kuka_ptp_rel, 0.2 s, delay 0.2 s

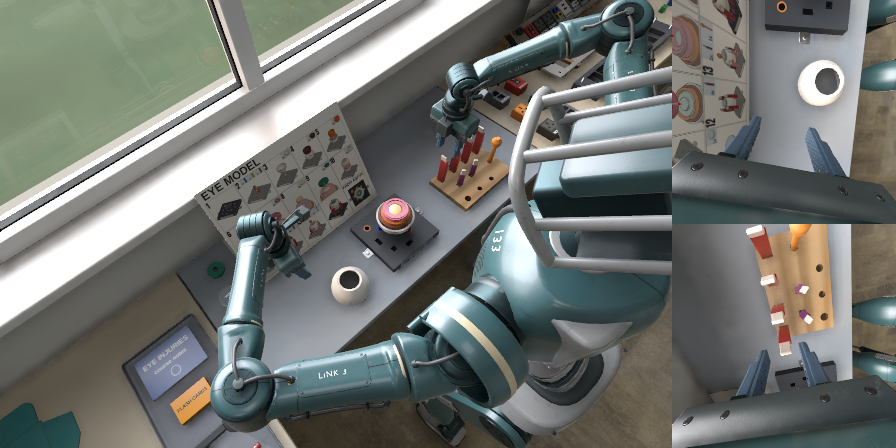R joints 122 45 -127 111 -72 70 144, 427 -211 150, -1 1 -100, -100 -2 1, 41. L joints 101 64 -106 104 -74 76 -63, 437 279 126, -4 -24 -97, -99 17 0, 62. Torso joints 346. Base. Camera 15 417 970, 45 -27 -85, -63 -77 -9

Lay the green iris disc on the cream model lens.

R: PTP_REL {A1 -0.07, A2 -0.03, A3 -0.02, A4 -0.02, A5 -0.04, A6 -0.06, A7 0.01}
L: PTP_REL {A1 -1.52, A2 3.38, A3 -0.80, A4 -7.28, A5 2.17, A6 -5.27, A7 3.48}
